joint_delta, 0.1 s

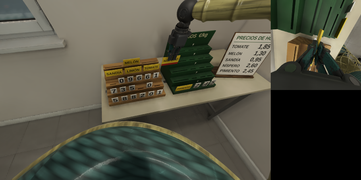R joints 125 28 63 103 -62 -75 -56, 702 -25 230, 0 1 -100, -86 -50 0, 4. Torso joints 541. Base. Head 18 53. Camera 121 22 602, 57 19 -80, 31 -95 0

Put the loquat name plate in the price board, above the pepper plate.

R501550478536477505484496 B500500500 E500500
